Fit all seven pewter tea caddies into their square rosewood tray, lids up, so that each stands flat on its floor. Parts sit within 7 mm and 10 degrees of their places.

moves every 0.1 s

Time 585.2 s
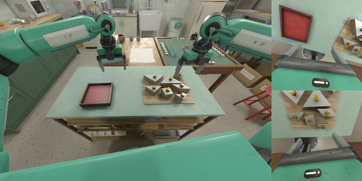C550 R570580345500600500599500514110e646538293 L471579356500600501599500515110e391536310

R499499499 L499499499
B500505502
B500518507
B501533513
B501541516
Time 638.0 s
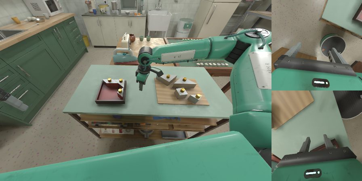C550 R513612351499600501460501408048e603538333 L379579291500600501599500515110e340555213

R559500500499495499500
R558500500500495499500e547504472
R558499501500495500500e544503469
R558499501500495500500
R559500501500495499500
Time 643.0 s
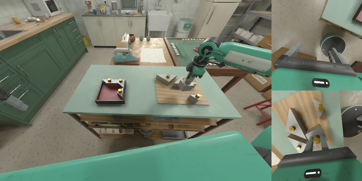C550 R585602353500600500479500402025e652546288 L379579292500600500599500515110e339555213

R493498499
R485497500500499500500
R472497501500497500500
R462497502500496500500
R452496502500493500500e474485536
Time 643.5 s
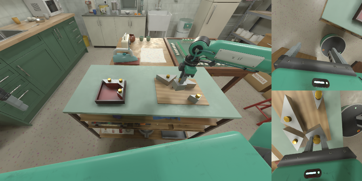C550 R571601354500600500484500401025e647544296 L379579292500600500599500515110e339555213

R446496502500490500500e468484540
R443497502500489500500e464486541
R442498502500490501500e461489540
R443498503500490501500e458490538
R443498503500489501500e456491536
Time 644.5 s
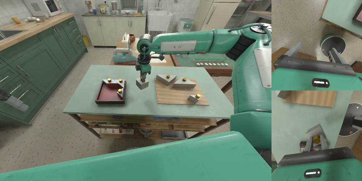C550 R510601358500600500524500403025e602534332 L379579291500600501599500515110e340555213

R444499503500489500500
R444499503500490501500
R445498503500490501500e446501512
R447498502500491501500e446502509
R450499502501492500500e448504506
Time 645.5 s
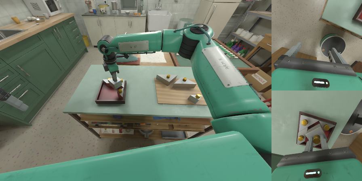C550 R468604361500600500544500410025e559537341 L380579291500600501599500515110e340555213

hold
hold
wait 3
R503498499
hold
hold
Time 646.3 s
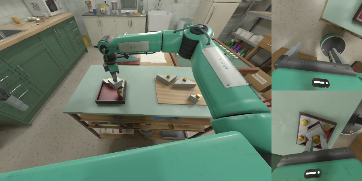C550 R468604361500600500544500410025e559537341 L380579291500600501599500515110e340555213

hold
hold
R500501499
R500503499
R501504499
R501504499
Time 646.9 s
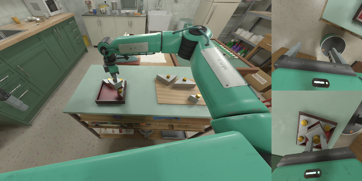C550 R468605361500600500544500410025e558538341 L380579291500600501599500515110e340555213

R501504499
R501504499
R501504499
R501504499
R501503499
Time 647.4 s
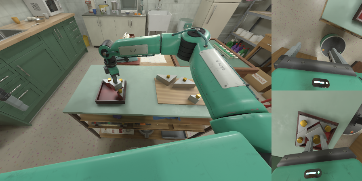C550 R468609361500600500544500410025e558539342 L380579291500600501599500515110e340555213

R501503499
R501503499
R501504499
R501503499
R502503499
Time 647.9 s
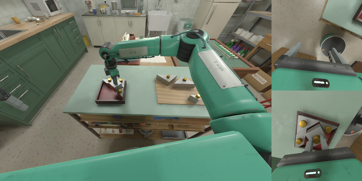C550 R468611361500600500544500410025e558541342 L380579291500600501599500515110e340555213

R502503500
R502504500
R501504499
R501503499
R501503499
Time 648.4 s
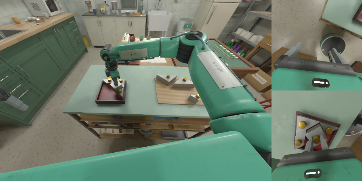C550 R468614361500600500544500410025e558542342 L380579291500600501599500515110e340555213

R502504499
R502504499
R502503500
R501503500
R501503499
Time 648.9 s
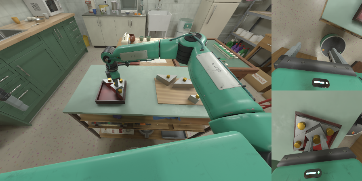C550 R468616361500600500544500410025e558544342 L380579291500600501599500515110e340555213

R501503499
R501503499
R502503499
R502503499
R502503500
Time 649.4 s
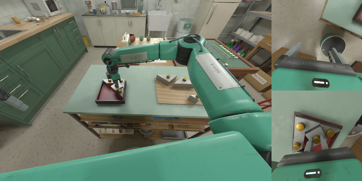C550 R468619361500600500544500410025e558545342 L380579291500600501599500515110e340555213

R502502500
R502502500
R502503499
R502503499
R502503500
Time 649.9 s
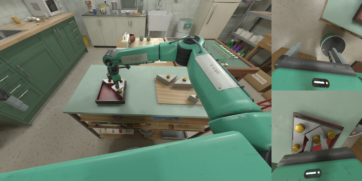C550 R469621361500600500544500410025e558546343 L380579291500600501599500515110e340555213

R502503500
R501503499
R501502499
R501502499
hold
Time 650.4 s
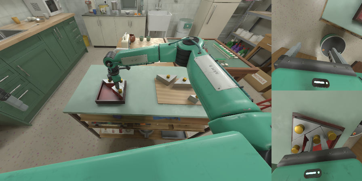C550 R469623362500600500544500410025e558547343 L380579291500600501599500515110e340555213

hold
hold
R501499500500500500500
hold
hold
hold
R501498499
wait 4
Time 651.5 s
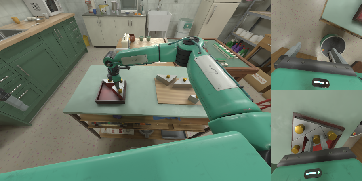C550 R469623362500600500544500410025e558547343 L380579291500600501599500515110e340555213

R501499499500500500511
hold
hold
hold
R501497499
R502491499
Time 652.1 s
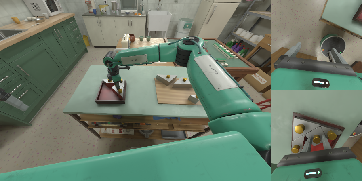C550 R469622361500600500544500410036e558547343 L380579291500600501599500515110e340555213

R506483498
R513475497
R526475495499500500500
R542482493
R553491492500500500512
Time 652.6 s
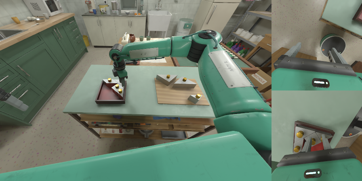C550 R482612359500600499544499410040e570541342 L380579291500600501599500515110e340555213

R556496492
R556498491e550497490
R556500490e549498487
R556500491499499499500e550499484
R557500491e550501481
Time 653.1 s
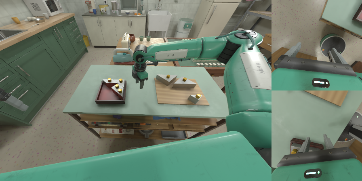C550 R511612355500600500544500410048e598540335 L379579291500600501599500515110e340555213

R557499491e551500477
R557500491500500500500
R556500491500499500500
R556499491
R555499492
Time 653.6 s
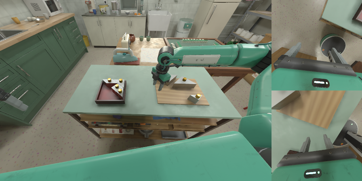C550 R537611351500600500545500411048e625541320 L379579291500600501599500515110e340555213

R555500492e542505463
R555500491
R555499491500499499500
R556500491
R556500491
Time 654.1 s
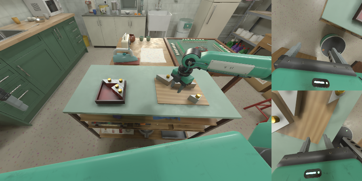C550 R570612346500600500546499411048e646546298 L379579292500600501599500515110e339555213

R555499491
R555499491500499500500
R554501492
R552502492
R545505493
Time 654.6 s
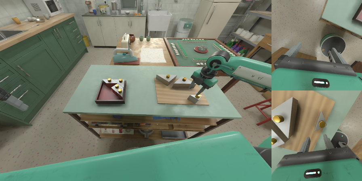C550 R595612342500600499547500412048e658554273 L379579292500600501599500515110e339555213

R536508494
R525510496
R515510498
R506508498
hold
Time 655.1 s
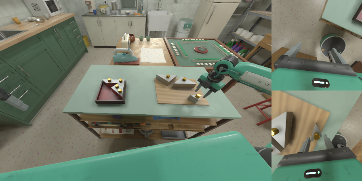C550 R607617340500600499547499412048e660557264 L379579292500600500599500515110e339555214

R500500499
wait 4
R498499499
hold
hold
hold
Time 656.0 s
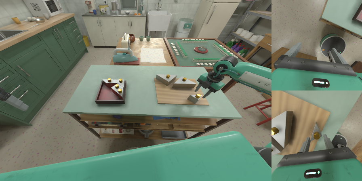C550 R607617340500600499547499412048e660557265 L379579292500600501599500515110e339555214

R501504499
R501509499501500500500
R501512499
R501513499
R500511500
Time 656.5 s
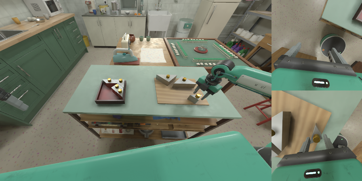C550 R607622340500600500547500412048e660557264 L379579292500600501599500515110e339555214

R500507500
R500503499
hold
hold
R500499499501500500460
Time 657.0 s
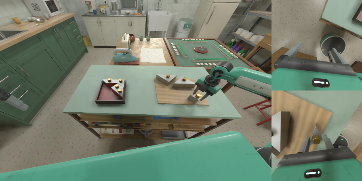C550 R607624340500600500547500412047e660557265 L379579292500600501599500515110e339555214

R500499499501500500460
R500500499500500500462
hold
R500498499
R500492499
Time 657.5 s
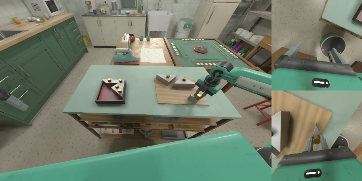C550 R607624340501600500547500412025e660557265 L379579292500600500599500515110e339555214

R500484499
R500472499
R500463499
R500461499
R500465499
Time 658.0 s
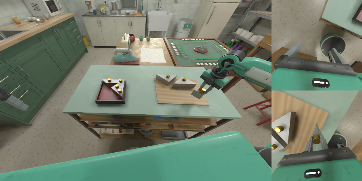C550 R607608340500600500547500412025e660557264 L379579292500600501599500515110e339555214

R500473499
R500482499
R501491500
hold
R500499499
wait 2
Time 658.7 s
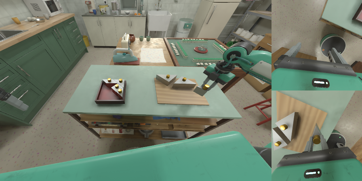C550 R607602340500600500547500412025e660556264 L379579292500600500599500515110e339555214

hold
R493498500
R484498502
R472497504
R462496506
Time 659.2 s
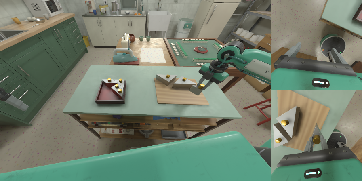C550 R599602342500600500547500412025e659555269 L379579292500600501599500515110e339555214

R453496507
R447497508
R444497509e478485548
R443497509
R443498509
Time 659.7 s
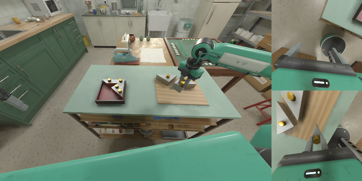C550 R570601347501600500547500412025e649548293 L379579292500600500599500515110e339555213

R444499509500499501500
R444499509
R444498509e459489544
R444499508e457489541
R444498508
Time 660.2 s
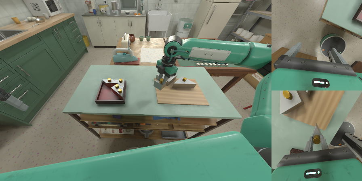C550 R540601352500600500547500412025e629543317 L379579291500600500599500515110e339555213

R444499509
R445499509
R445499509
R444498509e447495526
R444498509e447495522
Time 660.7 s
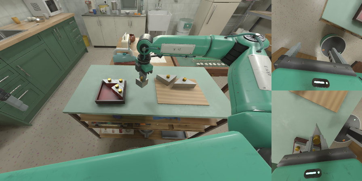C550 R510601358500600500547500412025e603541333 L379579291500600501599500515110e340555213

R445498510e445497519
R445499510500499501500e444500516
R445498509
R445499509
R446498510
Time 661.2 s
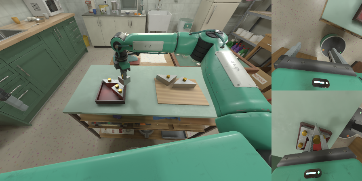C550 R480601363500600500548500412025e574541341 L379579291500600500599500515110e340555213

R448499510
R453499509
R462502507
R471504505
R482509504
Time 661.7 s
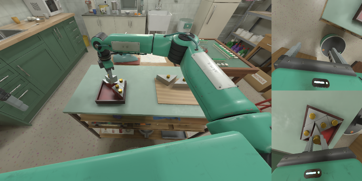C550 R460602367500600500548500412025e550543341 L380579291500600501599500515110e340555213

R490513503
R496514501
R500512500
R502506499
hold
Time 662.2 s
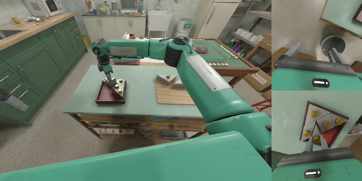C550 R457609368500600500548500412025e546547341 L380579291500600501599500515110e340555213

R501498499
hold
hold
hold
R502498499
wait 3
R502500499
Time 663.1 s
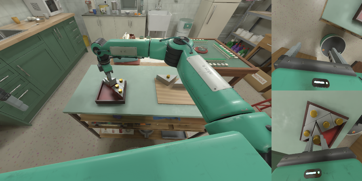C550 R457609368500600500548500412025e547547341 L380579291500600501599500515110e340555213

R501501499
R501502500500500499500
R501503500
R501504499
R501504499
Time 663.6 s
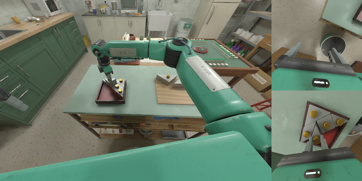C550 R457611368501600500548500412025e546547341 L380579291500600501599500515110e340555213

R501503499
R501503499
R502504499
R502504499
R502504499
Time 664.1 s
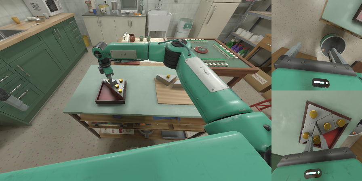C550 R457614368501600500548500412025e546549341 L380579291500600501599500515110e340555213

R501503499
R501503499
R501504500
R502504500
R502503499
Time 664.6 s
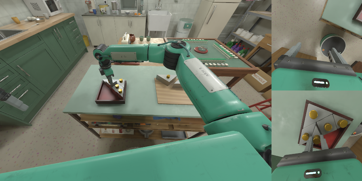C550 R457616368501600500548500412025e546550342 L380579291500600501599500515110e340555213

R501503499
R501503499
R501503499
R502503499
R502503500
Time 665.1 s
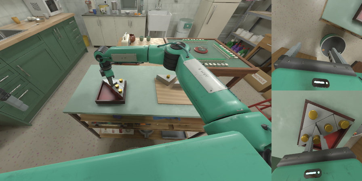C550 R457619368501600500548500412025e546552342 L380579291500600501599500515110e340555213

R502503500
R502502499
R502502499
R502503500
R503503500
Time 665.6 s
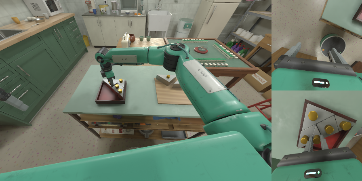C550 R458621368501600500548500412025e546553342 L380579291500600501599500515110e340555213

R502503500
R502503499
R501503499
R501503499
hold
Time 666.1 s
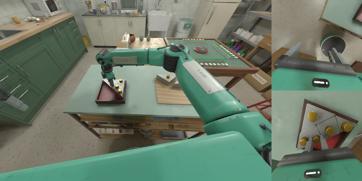C550 R458623368501600500548500412025e547554342 L380579291500600501599500515110e340555213

R501500499
hold
hold
R501501499500500501511
hold
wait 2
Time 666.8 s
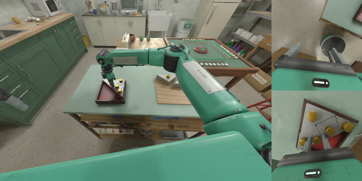C550 R458624368500600500548500412036e547554342 L380579291500600501599500515110e340555213

R501495500
R501489500
R506480500500500500500
R514473500
R527473501
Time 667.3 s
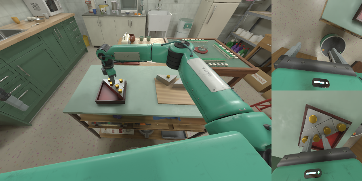C550 R462615369500600500548500412036e550551342 L380579291500600501599500515110e340555213

R542481503
R554490504500500500512e549490501
R558496505
R557499504
R556499504
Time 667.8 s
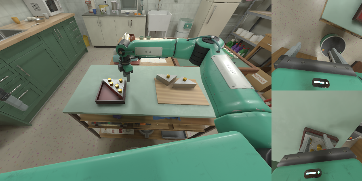C550 R486611371500600501548501412048e575546342 L380579291500600501599500515110e340555213

R557499505
R557499505
R557499505
R557499504e545500484
R557500504e543499482
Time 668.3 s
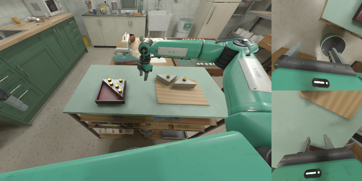C550 R519611374500600500548500412048e601547335 L379579291500600501599500515110e340555213

R557500504e542502480
R556499505500501500500e539503479
R556499505e538502477
R557499505e536503476
R557499505e534503475
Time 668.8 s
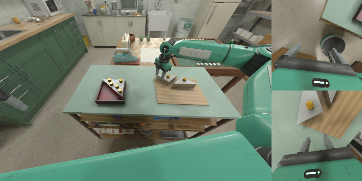C550 R546611376500600500548501412048e623547323 L379579291500600501599500515110e340555213

R557499505e531503475
R557499505e528503475
R556500505e525505476
R556500505e523504476
R555500505e519503479
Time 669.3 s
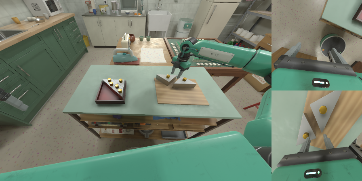C550 R579611379500600500548500412048e638549309 L379579291500600501599500515110e339555213

R553502504e517505480
R547505504e513505484
R538508503e510504487
R525510502
R514511501
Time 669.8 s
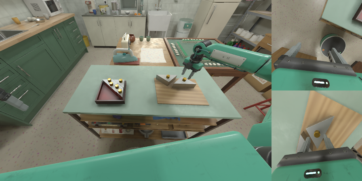C550 R598615381500600500548500412048e644552300 L379579292500600501599500515110e339555213

R506508500
hold
hold
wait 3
R499499499
hold
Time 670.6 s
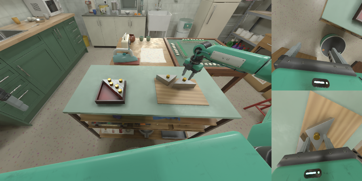C550 R599617381500600500548500412048e645553300 L379579291500600501599500515110e339555213

R499499499
hold
hold
R500504499
R500509499
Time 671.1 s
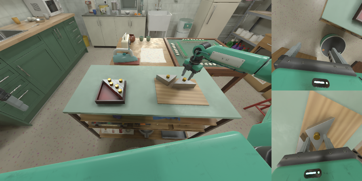C550 R599619381500600500548500412048e645553300 L379579292500600501599500515110e339555213

R500513499
R500513499
R500511499
R500508499
hold
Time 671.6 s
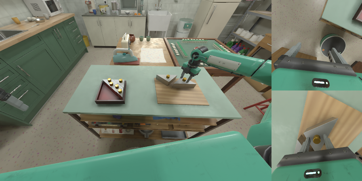C550 R599625381500600500548500412048e644555301 L379579291500600501599500515110e339555213

hold
R500499499500500500460
R500499499500500500460
R500500499500500500460
R500499499500500500475
R500498499
